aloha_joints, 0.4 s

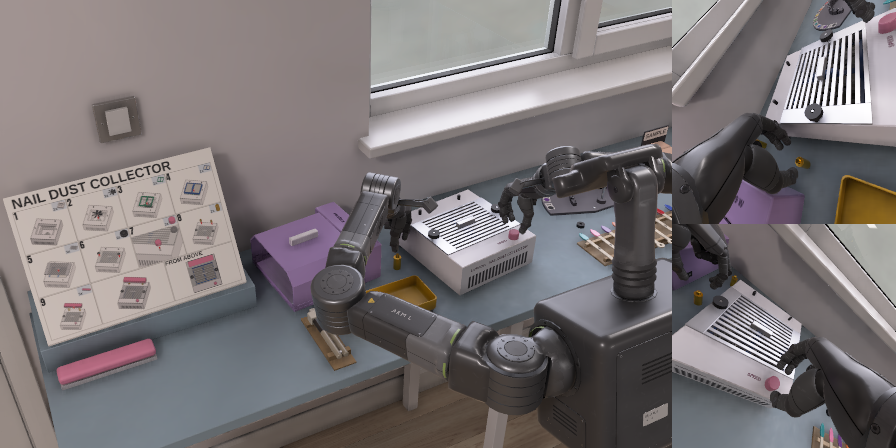R joints 112 43 -83 115 65 -86 71, 547 -138 126, 0 0 -100, 100 1 0, 34, tips 15 22 124, 24 71 125, 6 71 125, -10 41 66, -22 39 60. L joints 103 33 -80 79 85 -62 1, 660 100 80, 0 0 -100, -71 70 0, 35, tips 15 -22 124, 24 -71 125, 6 -72 125, -10 -41 66, -21 -39 60. Torso joints 127. Base. Camera -550 809 1099, 75 -34 -57, -43 -90 -2
[1.791, 0.570, -1.388, 1.373, 1.491, -1.074, 0.020, 0.36, 0.015, -0.022, 0.124, 0.024, -0.071, 0.125, 0.006, -0.072, 0.125, -0.010, -0.041, 0.066, -0.021, -0.039, 0.060, 1.962, 0.754, -1.455, 2.009, 1.130, -1.509, 1.237, 0.35, 0.015, 0.022, 0.124, 0.024, 0.071, 0.125, 0.006, 0.071, 0.125, -0.010, 0.041, 0.066, -0.022, 0.039, 0.060, 0.127, 0.000, 0.000, 0.000]

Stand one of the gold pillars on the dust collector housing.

[1.710, 0.575, -1.402, 1.377, 1.441, -1.005, 0.014, 0.36, 0.015, -0.022, 0.124, 0.024, -0.071, 0.125, 0.006, -0.072, 0.126, -0.010, -0.041, 0.066, -0.021, -0.040, 0.059, 1.962, 0.754, -1.455, 2.009, 1.130, -1.509, 1.237, 0.35, 0.015, 0.022, 0.124, 0.023, 0.071, 0.125, 0.005, 0.072, 0.125, -0.010, 0.041, 0.066, -0.021, 0.039, 0.060, 0.127, 0.000, 0.000, 0.000]
